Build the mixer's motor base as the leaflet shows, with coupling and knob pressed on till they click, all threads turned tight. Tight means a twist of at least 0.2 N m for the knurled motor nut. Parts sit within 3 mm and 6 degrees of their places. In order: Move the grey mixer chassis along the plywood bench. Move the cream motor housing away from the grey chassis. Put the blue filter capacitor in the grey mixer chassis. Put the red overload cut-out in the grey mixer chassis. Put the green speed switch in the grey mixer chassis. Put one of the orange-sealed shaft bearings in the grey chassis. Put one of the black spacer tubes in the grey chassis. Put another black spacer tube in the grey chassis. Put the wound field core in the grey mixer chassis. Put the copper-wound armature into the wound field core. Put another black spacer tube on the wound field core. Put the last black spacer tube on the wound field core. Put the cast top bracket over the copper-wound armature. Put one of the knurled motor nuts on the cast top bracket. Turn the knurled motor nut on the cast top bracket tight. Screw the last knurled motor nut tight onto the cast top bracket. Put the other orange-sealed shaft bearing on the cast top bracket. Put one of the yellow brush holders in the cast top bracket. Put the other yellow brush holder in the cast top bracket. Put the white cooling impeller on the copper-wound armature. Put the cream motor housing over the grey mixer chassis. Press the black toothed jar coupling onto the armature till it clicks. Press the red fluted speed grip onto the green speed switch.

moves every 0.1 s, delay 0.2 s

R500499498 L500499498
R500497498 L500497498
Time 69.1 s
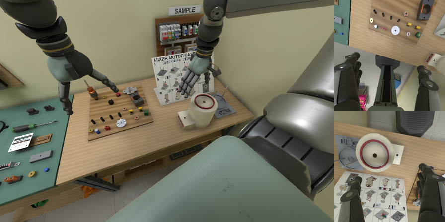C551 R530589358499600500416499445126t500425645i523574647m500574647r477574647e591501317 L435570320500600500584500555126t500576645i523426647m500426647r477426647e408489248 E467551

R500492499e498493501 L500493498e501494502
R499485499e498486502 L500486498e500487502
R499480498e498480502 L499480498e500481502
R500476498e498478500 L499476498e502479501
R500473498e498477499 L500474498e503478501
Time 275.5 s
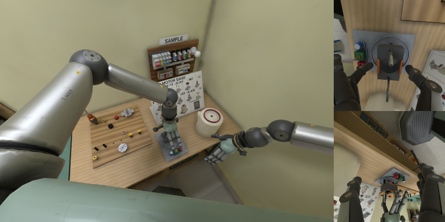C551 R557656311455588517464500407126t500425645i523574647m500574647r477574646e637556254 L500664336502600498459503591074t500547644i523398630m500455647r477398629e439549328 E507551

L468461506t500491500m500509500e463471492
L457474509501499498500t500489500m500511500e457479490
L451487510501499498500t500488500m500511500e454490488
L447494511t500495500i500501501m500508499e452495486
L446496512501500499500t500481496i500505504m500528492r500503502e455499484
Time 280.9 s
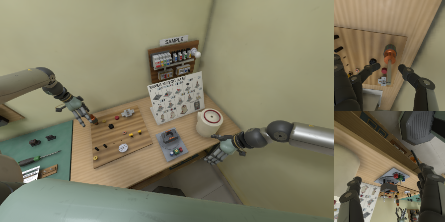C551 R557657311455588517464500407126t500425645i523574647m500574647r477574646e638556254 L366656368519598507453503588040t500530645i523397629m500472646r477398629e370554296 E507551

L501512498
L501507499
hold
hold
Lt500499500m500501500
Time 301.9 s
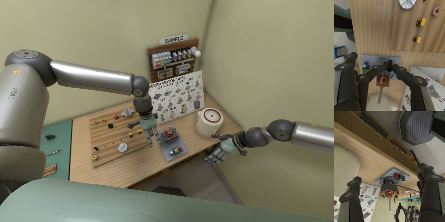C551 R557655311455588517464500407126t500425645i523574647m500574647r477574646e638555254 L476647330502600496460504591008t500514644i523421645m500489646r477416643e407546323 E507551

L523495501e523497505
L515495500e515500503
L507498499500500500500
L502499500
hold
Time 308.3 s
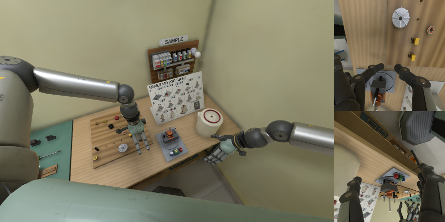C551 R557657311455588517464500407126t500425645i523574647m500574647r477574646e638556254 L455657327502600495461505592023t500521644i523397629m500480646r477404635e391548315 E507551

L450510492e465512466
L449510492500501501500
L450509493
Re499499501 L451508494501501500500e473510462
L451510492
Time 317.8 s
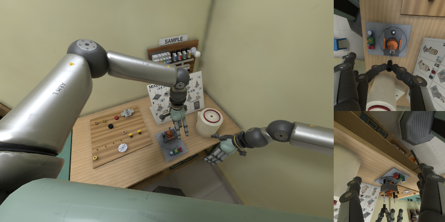C551 R557656311455588517464500407126t500425645i523574647m500574647r477574646e637556254 L510645339502600494459506591008t500514644i523419644m500488646r477419644e442543328 E507551

L497499499
hold
hold
L499499498
hold
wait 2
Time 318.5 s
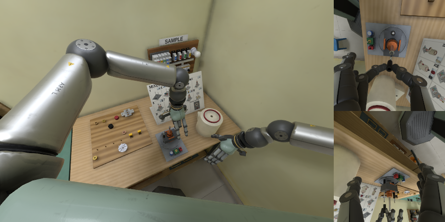C551 R557656311455588517464500407126t500425645i523574647m500574647r477574646e637556254 L509645339502600494459506591008t500514644i523419644m500488646r477419644e442543328 E507551

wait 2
L499500500
L499501500
L499502500499500500500
L499502500
L499503500
L499504500
L499504500
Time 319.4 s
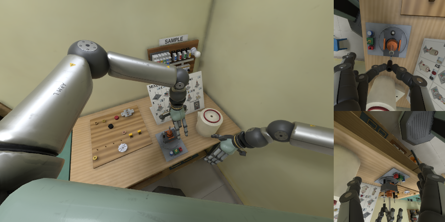C551 R557656311455588517464500407126t500425645i523574647m500574647r477574646e637556254 L509646340502600493459507591008t500514644i523419644m500488646r477419644e442543328 E507551

L499504499
L498504498
L498504499
L499503499
L499501499
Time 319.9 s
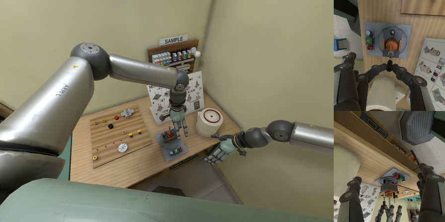C551 R557656311455588517464500407126t500425645i523574647m500574647r477574646e637556254 L509648340502600493459507591008t500514644i523419644m500488646r477419644e442545328 E507551

hold
hold
L499505499
L499512499
L498518499
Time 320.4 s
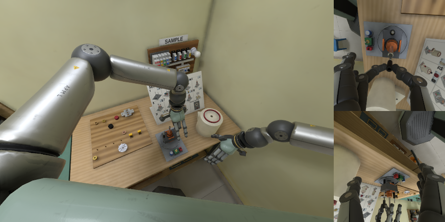C551 R557656311455588517464500407126t500425645i523574647m500574647r477574646e637556254 L509649340502600493459507591008t500514644i523419644m500488646r477419644e443546328 E507551

L498521499
L499518498e506509500
L499514499
L499509499
L499505499
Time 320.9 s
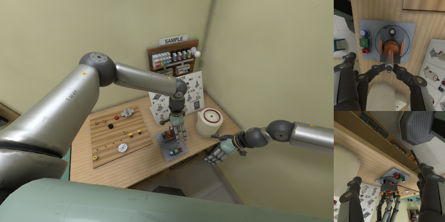C551 R557656311455588517464500407126t500425645i523574647m500574647r477574646e637556254 L509659340502600493459507591008t500514644i523419644m500488646r477419644e444551328 E507551

L499502499
hold
hold
hold
Lt500496499m500507498
Lt500500499m500501500
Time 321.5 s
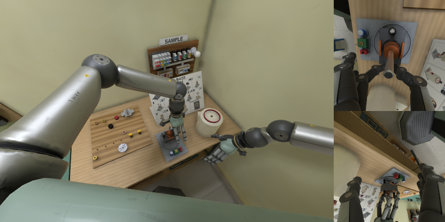C551 R557656311455588517464500407126t500425645i523574647m500574647r477574646e637556254 L509661340502600493459507591008t500514644i523419644m500488646r477419644e445552328 E507551

Lt500501500m500499500
hold
Lt500501500m500499500
hold
Lt500506500i500499499m500495500r500499499
Li500489493m500494500r500489493
Li500486492r500486492
Li500487491r500485490
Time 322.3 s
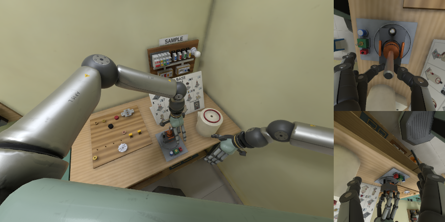C551 R557656311455588517464500407126t500425645i523574647m500574647r477574646e637556254 L509662340502600493459507591014t500517644i523419644m500485646r477419644e445553328 E507551

L499494499i500488491r500489492
L499486499t500501501r500492494
L499473499i500494495
L498459499r500498498
L492454502500499499500r500498498
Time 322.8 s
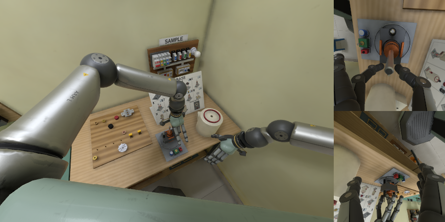C551 R557656311455588517464500407126t500425645i523574647m500574647r477574646e637556254 L509659340502600493459507591023t500521644i523400632m500480646r477400631e444551328 E507551

L482458508501499498500i500499499r500497497
L470474514502500498500
L459494520502500498500e465494497
L453508524501500497500t500503500m500496500e463500496
L452512525501500497500t500507500m500493500
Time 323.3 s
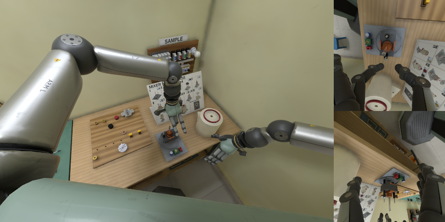C551 R556656311455588517464500407126t500425645i523574647m500574647r477574646e637556254 L502639344504600495459506591024t500522645i523398629m500480646r477400631e433539328 E507551

L453512525502499498500t500510500m500490500
L453511524502499498500t500511500m500489500
L453511523502500498500t500512500m500489500
L453512523502500498500t500512500m500489500
L453512524502499498500t500513500m500488500
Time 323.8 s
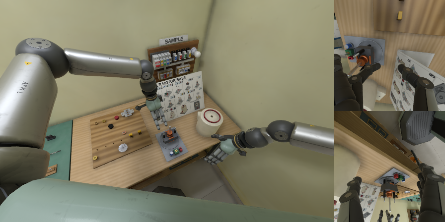C551 R557656311455588517464500407126t500425645i523574647m500574647r477574646e638556254 L478645358509600498458506591042t500530645i523398629m500470647r477400631e413541324 E507551

L452512525502499498500t500513500m500488500e482506493
L452511525502500498500m500491500e486506494
L453511525502500498500e488507495
L453511524502500498500
L454511524502500498500
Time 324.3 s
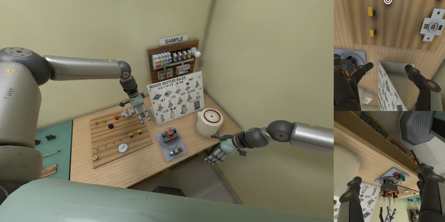C551 R557656311455588517464500407126t500425645i523574647m500574647r477574646e638556254 L453652372513599501458505591076t500547645i523398629m500454647r477400631e400545320 E507551

L455512523502499498500e494520498
L456512523502499498500e499520500
L461517519502499498500
L473522514503500498500
L484526507502500499500
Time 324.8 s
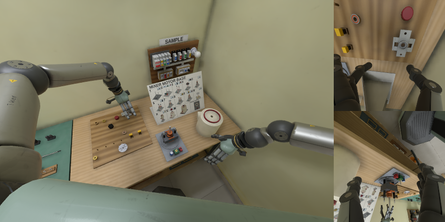C551 R557656311455588517464500407126t500425645i523574647m500574647r477574646e638556254 L427659386517598504457504590080t500549645i523398629m500452647r477400631e396552318 E507551

L493524503
L499519500
L500512499
L500505499
hold
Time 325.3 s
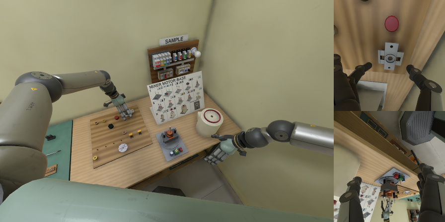C551 R557656311455588517464500407126t500425645i523574647m500574647r477574646e638556254 L419671390519598506458503590080t500550645i523398629m500452647r477400631e400561319 E507551

hold
hold
L500499499
hold
hold
hold
L500499498
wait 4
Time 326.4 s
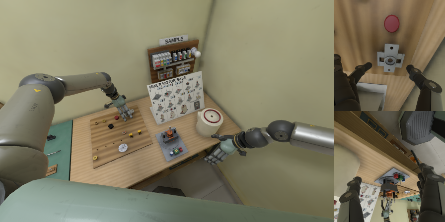C551 R557656311455588517464500407126t500425645i523574647m500574647r477574646e638556254 L419673390519598506457503590080t500550645i523398629m500452647r477400631e400562319 E507551

hold
hold
L501499498
hold
L500499499
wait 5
L500505499
L501511499
L501514499
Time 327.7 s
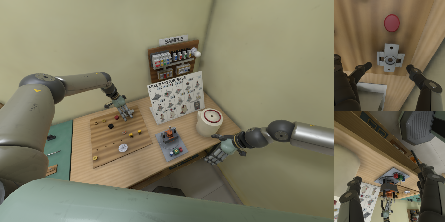C551 R557656311455588517464500407126t500425645i523574647m500574647r477574646e638556254 L420673390519598506457503590080t500550645i523398629m500452647r477400631e400563319 E507551

L501514500501501499500
L500510499
L500506498500500500500
L500502499
hold
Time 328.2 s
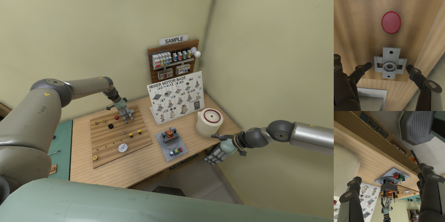C551 R557656311455588517464500407126t500425645i523574647m500574647r477574646e638556254 L420680390520598506458503591080t500550645i523398629m500452647r477400631e403568320 E507551

hold
Lt500498500m500502500r500498498
Lt500495500m500505500
hold
Lm500505500
Lm500505500
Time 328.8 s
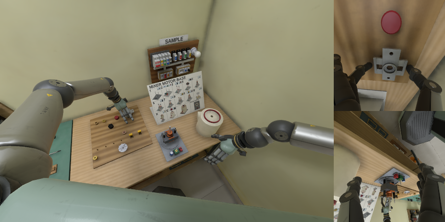C551 R557656311455588517464500407126t500425645i523574647m500574647r477574646e638556254 L420681391519598506458503591077t500548645i523398629m500454647r477400632e404568320 E507551

Lm500505500
Lt500503500m500500499
Lt500494500i500502502m500512499r500498498
Lt500484498i500506505m500524496r500501501
Lt500477496i500506505m500533492r500504504
L500498498i500506505r500506505
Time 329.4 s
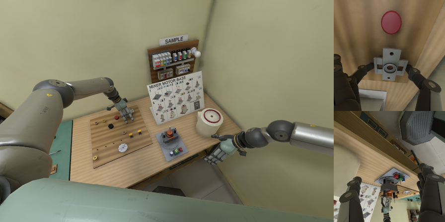C551 R557656311455588517464500407126t500425645i523574647m500574647r477574646e638556254 L420681391519598506458503591069t500546645i523398629m500459646r477401632e404568320 E507551

L500493498t500475496i500506505m500535491r500507505
L500487499t500476496i500507505r500506504
L500484499i500507505r500505503
L500484498i500506504r500505503
L499488498i500506503r500506503
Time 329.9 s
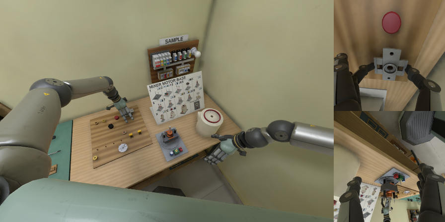C551 R557656311455588517464500407126t500425645i523574647m500574647r477574646e638556254 L420678390519598506458502591065t500544645i523407637m500461646r477409638e402567320 E507551

L500492499i500504502r500506503
L500496499i500504502r500505503
Li500505502r500506503
hold
Li500504502r500502501
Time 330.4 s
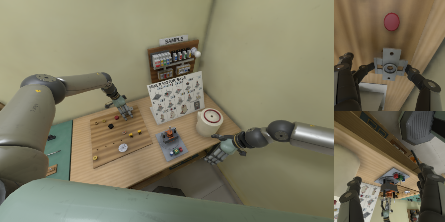C551 R557656311455588517464500407126t500425645i523574647m500574647r477574646e638556254 L420673391519598506458503591065t500544645i523415642m500461646r477417643e400563319 E507551

L500497498i500503501r500502501
L501491497
L504483495
L516477487
L530476479
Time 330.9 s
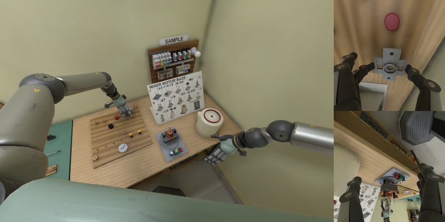C551 R557656311455588517464500407126t500425645i523574647m500574647r477574646e638556254 L420672390519598506458503591065t500544645i523422645m500461646r477422645e400562319 E507551

L538478473e489483494
L541480471e493484497
L542482470
L542482471
L541483471500501500500
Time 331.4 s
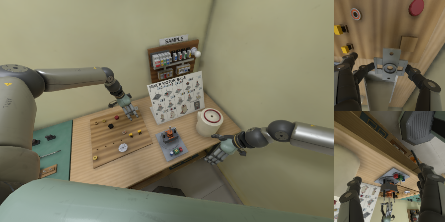C551 R557656311455588517464500407126t500425645i523574647m500574647r477574646e638556254 L436660380519598507458502591065t500544645i523422645m500461646r477422645e392552316 E507551

L542483471
L542483469
L542482470e513490507
L542482471
L542483471
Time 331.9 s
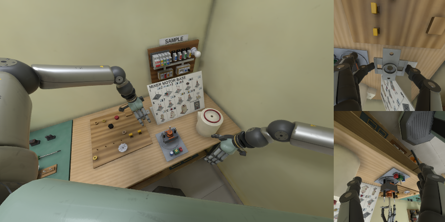C551 R557656311455588517464500407126t500425645i523574647m500574647r477574646e638556254 L459651364519598507458502591065t500544645i523422645m500461646r477422645e393549316 E507551

L542483471
L541483471
L540483471
L539483472
L535486475e528490509
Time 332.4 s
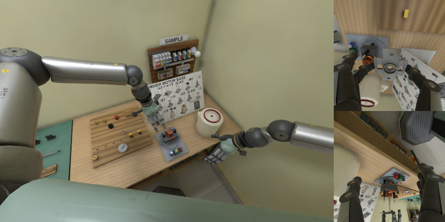C551 R557656311455588517464500407126t500425645i523574647m500574647r477574646e638556254 L482642348519598507458502591065t500544645i523422645m500461646r477422645e403544321 E507551

L529490479e527492507
Re499499503 L521500484
L513509490
L505511495
L500508497
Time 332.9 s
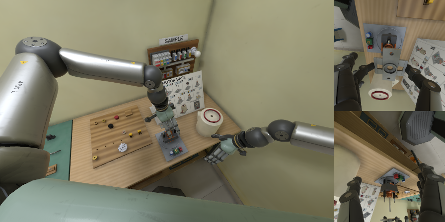C551 R557656311455588517464500407126t500425645i523574647m500574647r477574646e637556254 L499637336519598506458502591065t500544645i523422645m500461646r477422645e416541325 E507551

L498503499500501500500
L499500499
hold
L499499499
hold
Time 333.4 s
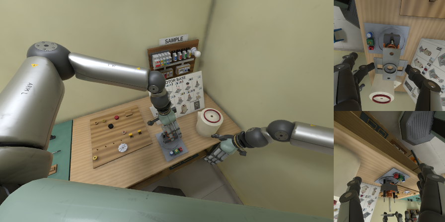C551 R557656311455588517464500407126t500425645i523574647m500574647r477574646e638556254 L501641335519598506459502591065t500544645i523422645m500461646r477422645e419543326 E507551

hold
L498499499
L498499499
L498499499
hold
hold
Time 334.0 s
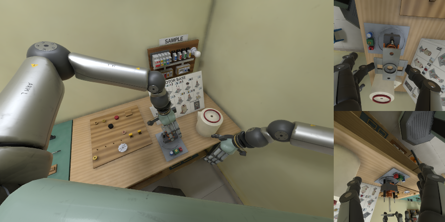C551 R557656311455588517464500407126t500425645i523574647m500574647r477574646e638556254 L501641335519598506459502591065t500544645i523422645m500461646r477422645e418543326 E507551

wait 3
L499502501499499500500
L500507502
L500513501
L499517499
L498518498
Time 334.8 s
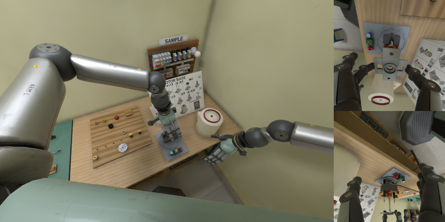C551 R557656311455588517464500407126t500425645i523574647m500574647r477574646e638556254 L501643336519598505458503591065t500544645i523422645m500461646r477422645e419544326 E507551

L499515499
L499510499
L499505499
L499502499
hold
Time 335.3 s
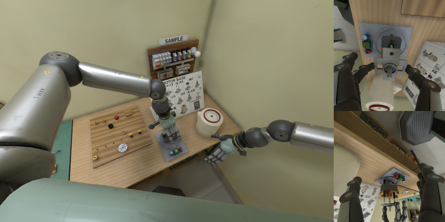C551 R557656311455588517464500407126t500425645i523574647m500574647r477574646e638556254 L501651336519598505458503591065t500544645i523422645m500461646r477422645e420550327 E507551

hold
L499500499
L499502499
L499504499
L498504499
L498504499500500499500
